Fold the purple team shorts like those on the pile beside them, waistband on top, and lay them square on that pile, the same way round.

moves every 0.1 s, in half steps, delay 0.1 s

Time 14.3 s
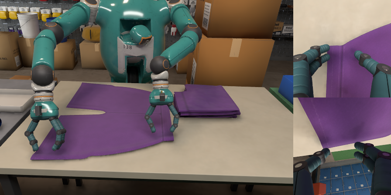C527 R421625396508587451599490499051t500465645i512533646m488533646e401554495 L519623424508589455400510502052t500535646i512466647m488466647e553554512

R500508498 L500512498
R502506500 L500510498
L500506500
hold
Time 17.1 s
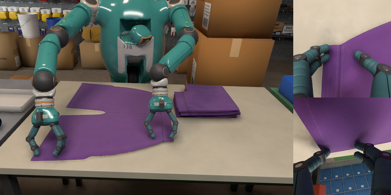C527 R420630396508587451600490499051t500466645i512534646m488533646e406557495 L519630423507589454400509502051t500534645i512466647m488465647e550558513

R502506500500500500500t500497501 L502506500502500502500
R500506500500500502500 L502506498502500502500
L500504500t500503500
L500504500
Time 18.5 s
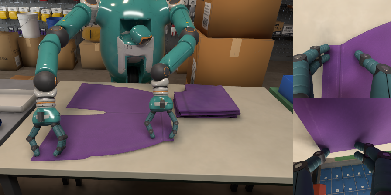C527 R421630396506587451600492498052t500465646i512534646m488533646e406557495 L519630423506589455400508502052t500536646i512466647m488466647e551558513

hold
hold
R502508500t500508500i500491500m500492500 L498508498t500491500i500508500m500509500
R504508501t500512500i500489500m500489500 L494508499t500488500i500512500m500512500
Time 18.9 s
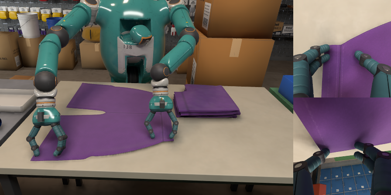C527 R421630396506587451600492499052t500465645i512533647m488533646e406557495 L519630423507589455400508502052t500535645i512466647m488466647e551558513

R506508501t500509500i500493499m500493500 L492508500500500500500t500495500i500504500m500505500
R502510500500500500500t500512497i500488497m500491498 L494508499t500487497i500509498m500512498
R502510500502500498500t500523491i500478493m500481494 L492508500500500500500t500476491i500518494m500522494
R502508502502500498500t500528487i500474492m500477492 L490508500500500498500t500469486i500525491m500528491
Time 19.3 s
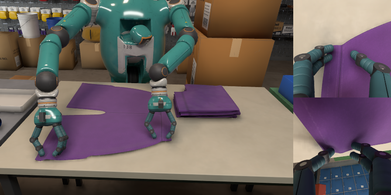C527 R423630396508587451600491499028t500478644i512525646m488522646e407557495 L518630423508589454400509501030t500523644i512477646m488474646e549558513

R504506499t500519491i500480494m500483494 L490506500t500477489i500520493m500523492
R504504499500500498500t500505499i500491499m500493499 L492502500502500500500t500492498i500510498m500511497
Rt500499503i500497501m500499502 L494502499t500503504i500501502m500503501
Rt500496504i500499502m500501502 L494502501500500498500t500507506i500497503m500498503
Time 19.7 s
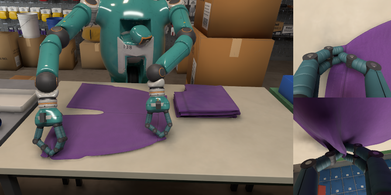C527 R423630396509587451599489499000t500493639i512510643m488509642e407558495 L517630423509589455401511502000t500501636i512495641m488494641e547558512

Rt500496504i500500502m500502502 L498504500t500507505i500497503m500497503
Rt500496503i500501502 Lt500507505i500497503m500497503
Ri500502502m500502502 Lt500505503i500497502m500497503
Rt500498501 Lt500504502
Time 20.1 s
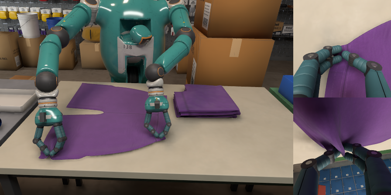C527 R424630396509587451599489499005t500488644i512509644m488511645e407558495 L516630423510588454401512502000t500509643i512491645m488493643e546558512

Rt500498501i500503502m500501501 Lt500503502i500498501m500496503
hold
Rm500501500 Lt500502501m500495502
Rt500499501 Lm500496502
R502508500t500501500i500501502m500499500 L502506500
Rt500511496i500494499m500491497 L502504500
R504508499500500498500t500521489i500486495m500483493 L502500500m500496502
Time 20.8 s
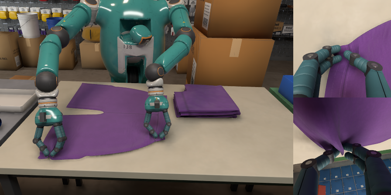C527 R424630396509587451599488499006t500487645i512508644m488512646e407558495 L516630424510588454401512502004t500512644i512489646m488492644e546558512

Rt500527484i500481491m500478489 L502496498t500501501
R502506500502500498500i500481491 L500494498
L500494498t500501501
hold
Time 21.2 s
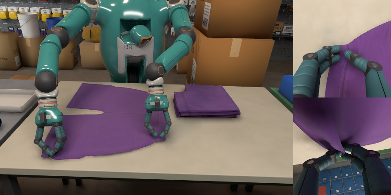C527 R424630396511587451599487499000t500492642i512507644m488506644e407558495 L516629423510589455401512502007t500513645i512489646m488489646e547557512

hold
Lt500504500i500495501m500495501
L500502500t500510500i500489501m500489501
hold
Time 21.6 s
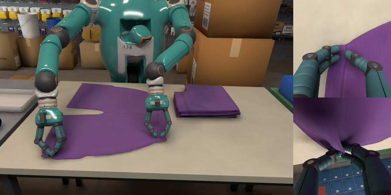C527 R424630396511587451599487499000t500492642i512506644m488506644e407558495 L516629423510589454401512502011t500515645i512487646m488487646e547557512

hold
hold
R500500500 L500500500
hold
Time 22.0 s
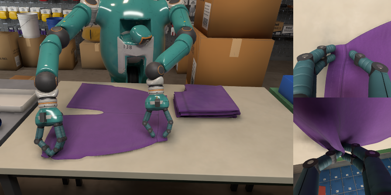C527 R424630396511587451599487499000t500492642i512506644m488506644e407558495 L516629423510589454401512502028t500523645i512478647m488478647e547557512

hold
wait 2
L500498500t500505500i500494500m500494500
L498494500t500514500i500486500m500486500
L498496500502500502500
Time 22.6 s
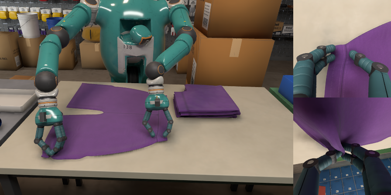C527 R424630396511587452599487499000t500492642i512506644m488505644e407558495 L516628423510589454401512502030t500524645i512477647m488477647e548557512

R500504500 L496498501
L494500499502500502500
L494500499505500503500
L492500500
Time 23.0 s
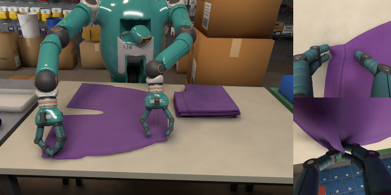C527 R424630396511587452599487499000t500492642i512506644m488505644e407558495 L515627423509589456401511502055t500537645i512465647m488465647e547556512

L490500500502500502500
L490500500502500502500
L492500500
L494502499502498502500
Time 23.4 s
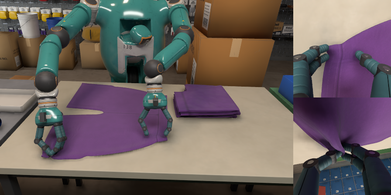C527 R424630396511587452599487499000t500492642i512506644m488505644e407558495 L513627423507590458400509502055t500537645i512464647m488464647e544556512

L494502499
hold
hold
hold
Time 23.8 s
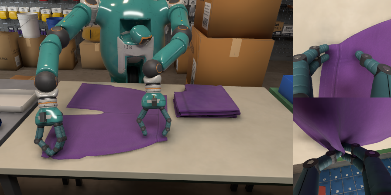C527 R424630396511587452599487499000t500492642i512506644m488505644e407558495 L512627423507591459400508501055t500537645i512464647m488464647e542556512

hold
hold
L498502500
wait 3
L498506498
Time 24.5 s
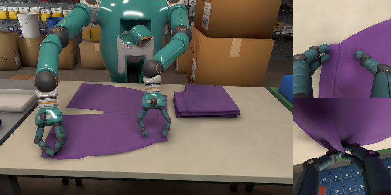C527 R424630396511587452599487499000t500492642i512506644m488505644e407558495 L512627423507591459400508501055t500537645i512464647m488464647e542556512

L494512499
L494512499
L496508499
hold
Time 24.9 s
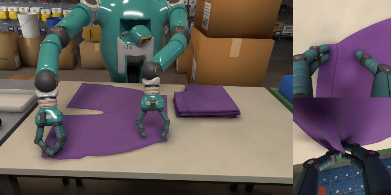C527 R424630396511587452599487499000t500492642i512506644m488505644e407558495 L511629423507591459400508501055t500537645i512464647m488464647e540557512

L500502500
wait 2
L502502500
L500504500
L500506500
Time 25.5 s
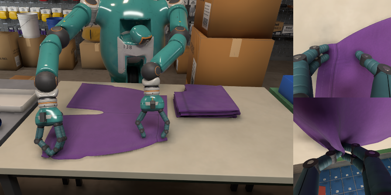C527 R424630396511587452599487499000t500492642i512506644m488505644e407558495 L511630423507591459400508501055t500537645i512464647m488464647e540557512

L500508498
L500508498
L500508500
hold
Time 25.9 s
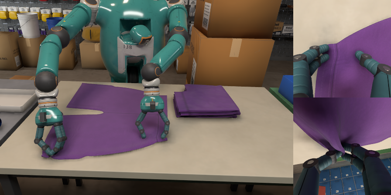C527 R424630396511587452599487499000t500492642i512506644m488505644e407558495 L511630423507591459400508501055t500537645i512464647m488464647e539557512

L500508500
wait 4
L500506500t500501501
hold
Lt500502501
hold
Lt500502500
hold
Lt500502500
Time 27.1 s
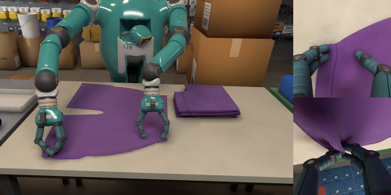C527 R424630396511587452599487499000t500492642i512506644m488505644e407558495 L511630423507591459400508501055t500537645i512464647m488464647e539557512

L498506500t500495500i500505500m500505500
L494506501502500498500
L490506500501500496500i500505500m500505500
L492508500t500495500i500506500m500505500
L494508501500500498500t500495500i500506500m500505500
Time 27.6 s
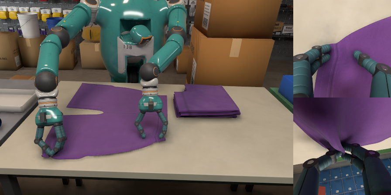C527 R424630396511587452599487499000t500492642i512506644m488505644e407558495 L510630423508591459400510501046t500532645i512469647m488467647e537557512

L494508501499500496500t500495500i500506500m500505500
L494508501501500496500t500495500i500506500m500505500
L494508501501500496500i500506500m500505500
L496508501501500496500t500496501i500506500m500506500
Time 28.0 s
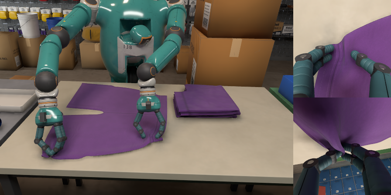C527 R424630396511587452599487499000t500492642i512506644m488505644e407558495 L508630423510591459401511502036t500526645i512476647m488471647e534557512

L496508501501500496500t500496501i500506500m500506500
L496508501501500494500t500496501i500506500m500506500
L496508501500500492500t500495500i500506500m500506500
L496508501t500495500i500506500m500506500
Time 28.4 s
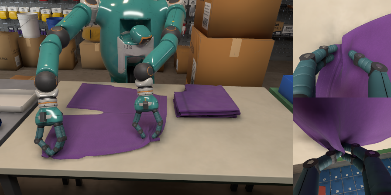C527 R424630396511587452599487499000t500492642i512506644m488505644e407558495 L507630423512590459401515502025t500521645i512483647m488476647e530557513

L496508501501498494500t500495500i500506499m500507499
L496508501t500496500i500506499m500507499
L494508501t500496500i500506499m500507499
L496506501t500496500i500505500m500506499
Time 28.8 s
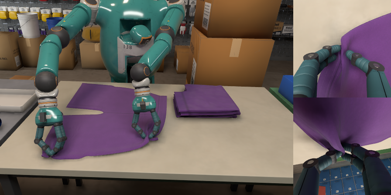C527 R424630396511587452599487499000t500492642i512506644m488505644e407558495 L506630423516590459402518502014t500516645i512490646m488481647e523557514

Lt500496500i500505500m500506499
L498508500t500495500i500505500m500501499
Lt500495500i500506500
Lt500495500i500506500
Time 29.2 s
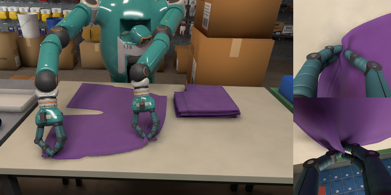C527 R424630396511587452599487499000t500492642i512506644m488505644e407558495 L505630423516590459402518502008t500513646i512493647m488482647e520557515

Lt500497500i500507499
Lt500488494i500512494m500510497
L502506502t500476487i500521488m500520493
Lt500468480i500527483m500526489
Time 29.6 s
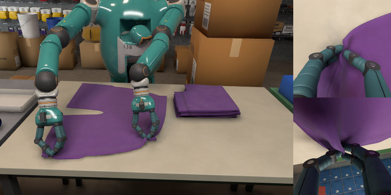C527 R424630396511587452599487499000t500492642i512506644m488505644e407558495 L505630423516590459402518502003t500510645i512495648m488484646e519557515

Lt500470481
Lm500518491
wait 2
R500496500 L502502502e527502493
R501488504498500502500 L502500502500500502500e551500488
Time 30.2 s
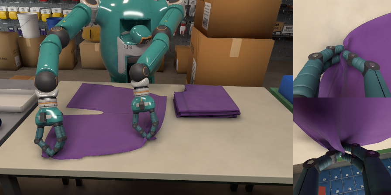C527 R424630396511587452599487499000t500492642i512506644m488505644e407558495 L505630423516590459402518502000t500508645i512495647m488491644e519557515

R501482506 L505496503498500502500e553498488
R500478508t500524485 L505492505498500502500
R500476510498500502500 L503490506498500502500t500473483i500525486m500515493
R498478513499500504500 L503490506498500502500t500478487i500521489m500510495
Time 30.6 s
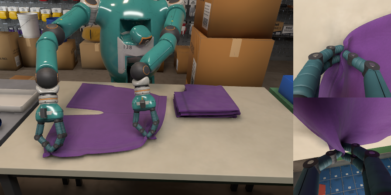C527 R425626397510586451599488499000t500492642i512506644m488505644e401555495 L506628423515589458401517502000t500508645i512495647m488491644e530556513

R500474512i500481490 L503488506499500504500t500484492i500516493m500506498
R501470514499500504500 L505486505499500504500t500486494i500514494m500504499
R501468516 L503486506497500505500m500504498
R500466518501500504500 L504484507497502505500m500505498
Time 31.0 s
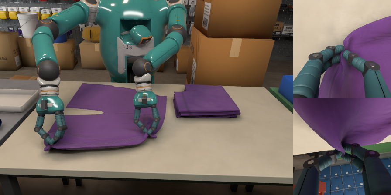C527 R424620400507586450600491499000t500493642i512506644m488505644e395550497 L506626425512589456401514501000t500509645i512495647m488491645e538555511

R500464518501500504500 L504484507497502505500t500485493i500515493
R502462520 L504484507
R500462522500500502500 L504482509498500502500
R498462523499500504500 L504480509497500505500
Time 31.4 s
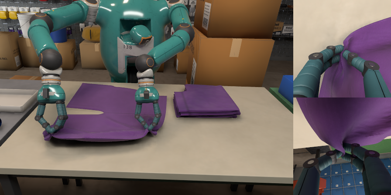C527 R425612404505586449600493499000t500493642i512506644m488505644e389544498 L507622426509588454401511502000t500509645i512495648m488490645e545553511

R501460524499500504500e479466508 L504480509497500505500
R501460526501500504500 L504482511497500505500m500506498
R499460527501500504500 L502480512497500505500
R499460529501500504500 L502480512499500504500
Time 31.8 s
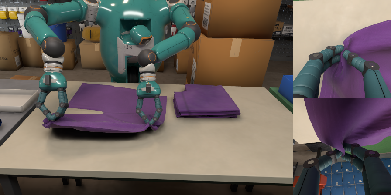C527 R425602409503586448600496498000t500493642i512506644m488505644e384537501 L507617428506587451400508502000t500509645i512495648m488490645e552551511

R502462530501500504500 L502480512499500504500
R500462531499500504500 L505480513497500505500
R500466533 L505482515496500503500
R500468533500500502500 L505482515496500503500
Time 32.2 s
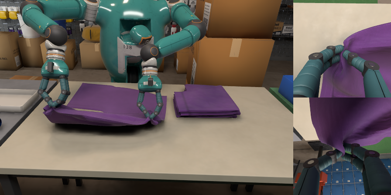C527 R425594416500585448600499498000t500493642i512506644m488505644e379532504 L508612430503586449400505501000t500509645i512495648m488490645e558549512

R501468535 L503482514496500503500
R499470537 L503484514498500502500
R499472539500500500500 L503486516498500502500
R501474538 L503486516
